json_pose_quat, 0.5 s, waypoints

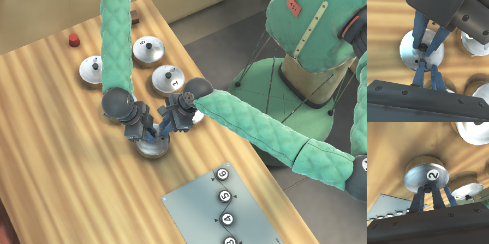R 803 24 63, -33 31 -89, -69 -72 1, 19. L 754 25 53, 40 -17 -90, -40 -92 0, 16. Camera 1205 551 1470, -32 -32 -89, -78 62 6
{"right": {"position": [0.803, 0.024, 0.063], "rotation": [0.085, -0.902, 0.361, 0.219], "gripper": 0.019}, "left": {"position": [0.754, 0.025, 0.053], "rotation": [0.045, 0.953, -0.200, 0.222], "gripper": 0.016}}

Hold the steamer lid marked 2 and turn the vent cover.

{"right": {"rotation": [0.086, -0.902, 0.362, 0.219], "gripper": 0.010}, "left": {"position": [0.748, 0.030, 0.077]}}
